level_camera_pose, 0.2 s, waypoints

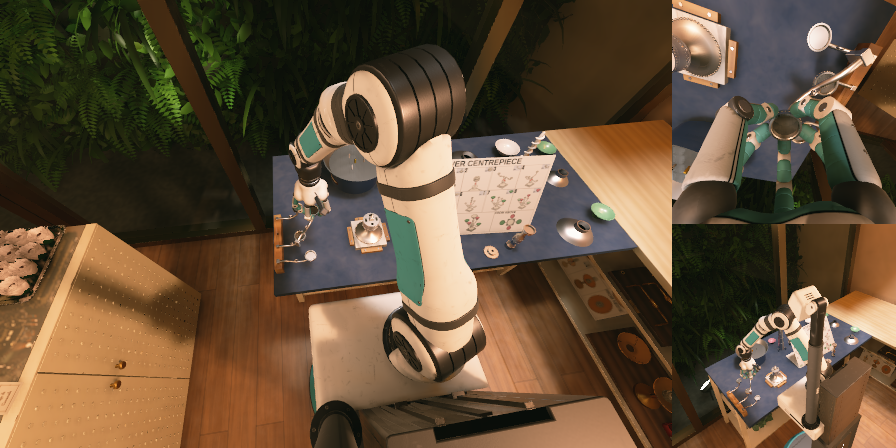R -74 710 494, 0 100 0, -87 0 49, 34, tips 0 -25 147, 25 -8 147, 15 21 146, -14 19 146, -22 -7 146. Base. Camera 896, 0 85 53, 100 0 0
R482678373500600500413500549034t500500500i500500500m500500500r500500500l500500500 B500500500

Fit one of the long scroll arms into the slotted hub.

R484676373500600499404501527019t500511495i484506492m491486493r509489493l514503494
